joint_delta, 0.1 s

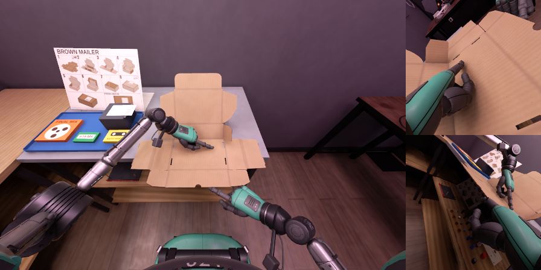R joints -38 26 -5 134 55 -39 -51, 275 -96 743, 21 27 -94, 59 73 35, 0, tips 38 83 86, 29 142 98, 6 36 72, -9 33 67, -19 33 63. L joints 41 25 -38 88 69 -78 -55, 492 59 782, 2 0 -100, -4 100 0, 0, tips 31 -88 80, 28 -147 92, 4 -33 72, -9 -33 67, -20 -34 62. Torso joints 236. Base. Head 0 41. Camera 141 -1 1284, 66 0 -75, 0 -100 0

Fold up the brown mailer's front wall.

R526490514553445427582500t501500500i496502498m500499500r500500501l501501500 L500499493491491499500500t503504505i501497495m500501497r500500500l500500500 B500500500
